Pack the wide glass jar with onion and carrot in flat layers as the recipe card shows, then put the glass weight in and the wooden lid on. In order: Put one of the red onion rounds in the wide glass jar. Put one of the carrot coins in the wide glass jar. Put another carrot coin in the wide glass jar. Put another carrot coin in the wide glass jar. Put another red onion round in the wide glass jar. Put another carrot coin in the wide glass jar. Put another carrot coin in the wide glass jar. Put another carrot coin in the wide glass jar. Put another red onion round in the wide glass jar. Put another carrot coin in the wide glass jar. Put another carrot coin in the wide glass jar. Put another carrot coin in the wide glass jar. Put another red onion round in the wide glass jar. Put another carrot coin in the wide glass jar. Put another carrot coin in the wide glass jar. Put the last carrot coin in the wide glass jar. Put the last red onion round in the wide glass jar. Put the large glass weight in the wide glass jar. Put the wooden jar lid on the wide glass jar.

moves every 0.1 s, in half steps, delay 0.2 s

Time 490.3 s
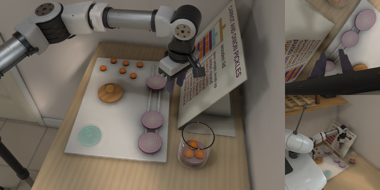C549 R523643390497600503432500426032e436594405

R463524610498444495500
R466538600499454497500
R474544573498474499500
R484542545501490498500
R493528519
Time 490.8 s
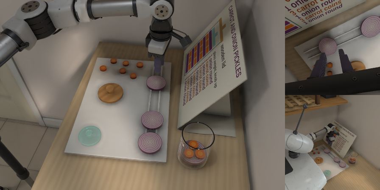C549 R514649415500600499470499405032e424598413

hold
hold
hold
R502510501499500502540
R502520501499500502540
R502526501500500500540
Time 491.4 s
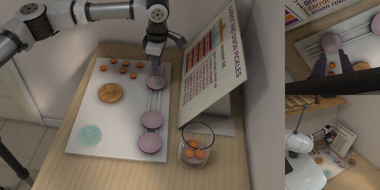C549 R513654419500600500472500404032e422601415

R499526502501500498540
R499526502500500500540
R502526501500500500540
R502526501500500500533
R499526502
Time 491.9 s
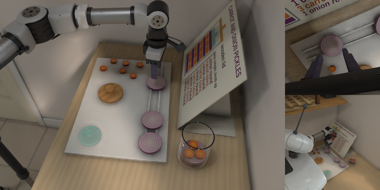C549 R513660419500600500472500404057e422604415

R499526502
R502526501
R502526501
R502526501
R500530500
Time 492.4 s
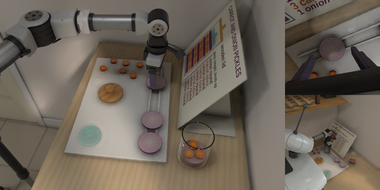C549 R513667419500600500472500404090e422608415

R500530500
R500520500
hold
hold
R500500500
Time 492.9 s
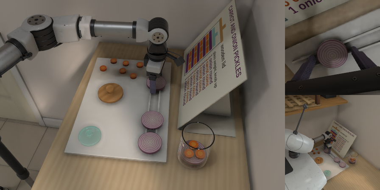C549 R513674419500600500472500404090e422611415

R500500500500500500477
hold
hold
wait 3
R500494500
R500468500
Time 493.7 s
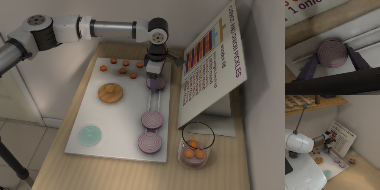C549 R513674419500600500472500404074e422611415

R500436494500496500500
R506416472500478500500
R512418449500460500500
R519436430498446499500
R520458422498438499500
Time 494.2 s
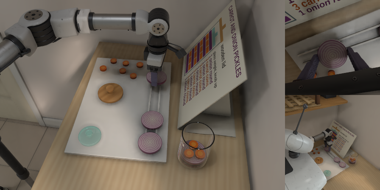C549 R514660416500600500482500402071e423603414

R521468418497436501500
R521470418499434502500
R519470418500434500500
R519472418500434500500e532486475
R522472416498434499500
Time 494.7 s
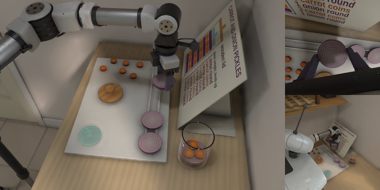C549 R519650398500600500532500405071e429598410

R523474413498436499500
R524476403498444499500
R527484395498456499500
R528494393500474500500
R525502401500488500500
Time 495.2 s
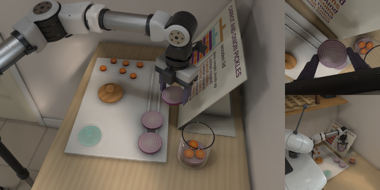C549 R525643375500600500578500438071e438593403

R521506418
R515506440
R510502467
R504500489
R500500500
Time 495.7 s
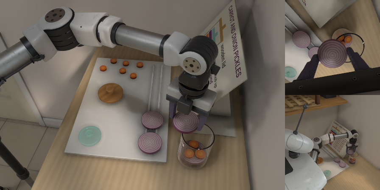C549 R531643350500600500585500448071e450592391

hold
R500502500
R500514500
R501526503
R501524503
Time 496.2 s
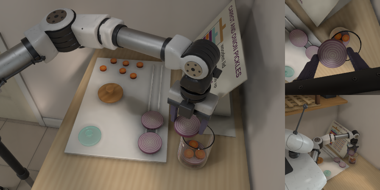C549 R531643350500600500585500448071e450592391

R499514502
hold
R500502500
hold
hold
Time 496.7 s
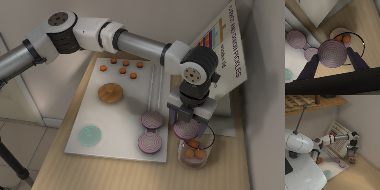C549 R532648350500600500585500448071e450594391

R500502500500500500515
hold
hold
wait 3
R500498500497500497500
R497500501488500481500
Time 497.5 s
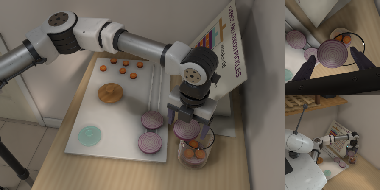C549 R532648350500600500585500448086e450594391

R495500502476500461500
R492498504468500448500e411552594
R492496504465500445500
R493496502463500442500
R493496502463500442500
